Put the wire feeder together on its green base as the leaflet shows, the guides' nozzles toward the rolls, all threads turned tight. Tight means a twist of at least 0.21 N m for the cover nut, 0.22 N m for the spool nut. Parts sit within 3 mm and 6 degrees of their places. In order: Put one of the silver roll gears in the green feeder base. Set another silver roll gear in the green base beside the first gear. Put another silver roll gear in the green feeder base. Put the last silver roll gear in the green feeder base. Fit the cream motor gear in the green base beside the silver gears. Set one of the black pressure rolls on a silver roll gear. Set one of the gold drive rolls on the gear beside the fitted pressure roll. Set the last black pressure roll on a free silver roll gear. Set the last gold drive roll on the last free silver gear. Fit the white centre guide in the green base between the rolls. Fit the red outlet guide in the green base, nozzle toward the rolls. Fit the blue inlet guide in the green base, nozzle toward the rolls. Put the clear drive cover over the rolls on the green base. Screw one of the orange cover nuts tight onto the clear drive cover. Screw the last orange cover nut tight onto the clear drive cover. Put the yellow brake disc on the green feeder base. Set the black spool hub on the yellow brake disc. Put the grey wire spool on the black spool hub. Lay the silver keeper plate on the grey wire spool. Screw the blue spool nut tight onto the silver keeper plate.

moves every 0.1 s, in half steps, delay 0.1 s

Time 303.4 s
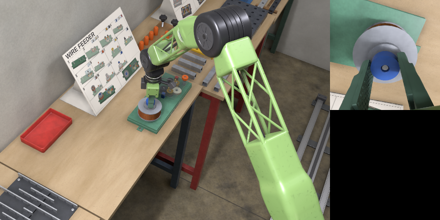C547 R514821554500600500499500400037e555673486

R498500498500542500500
R500500498500534500500
R500500498500522500500
R500500498500516500500
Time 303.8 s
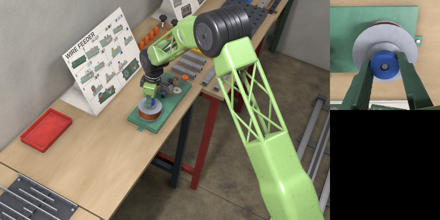C547 R514821554500600500474500403036e555673486

R500500498500516500500
R500500500500496500500
hold
hold
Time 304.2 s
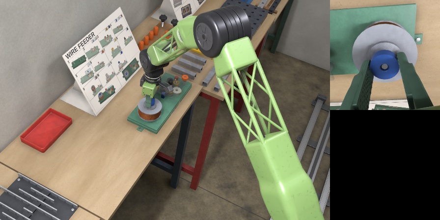C547 R514821554500600500471500404036e555673486

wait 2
R500500500500504500500
R500500500500510500500
R500500500500512500500
hold
